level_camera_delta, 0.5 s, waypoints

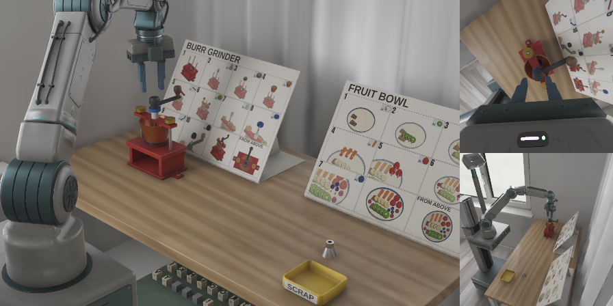R -193 628 1791, 0 100 1, 91 0 41, 37. Camera 858, 0 41 91, 100 -1 0

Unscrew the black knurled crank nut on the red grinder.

R504532501500500500500
